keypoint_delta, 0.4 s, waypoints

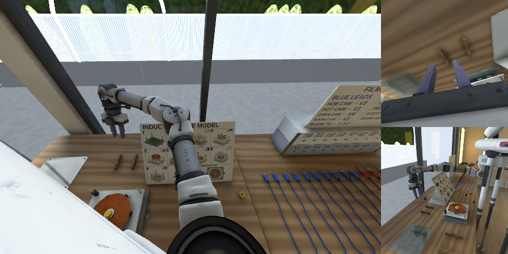R -374 482 458, -7 97 -25, 98 2 -21, 36. Base. Camera 628, 0 68 73, 100 0 0

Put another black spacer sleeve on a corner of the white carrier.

R574508542509503503511502517 B500500500
